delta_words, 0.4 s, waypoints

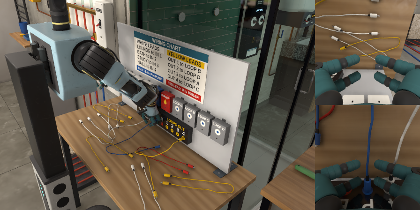R -29 821 1237, 0 100 1, -62 0 78, 21, tips 19 -19 109, 19 19 108, -19 19 109, -19 -19 109. L -335 681 1431, 3 100 2, -63 0 78, 24, tips 19 20 109, 19 -20 109, -19 -20 109, -19 20 109. Base. Camera 884, 0 49 87, 100 -1 0

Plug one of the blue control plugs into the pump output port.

R right 0 open 3t500498500i500501501m500500500r500499501 L right 1 away 1 open 1t500501500i500499500m500500500r500501500
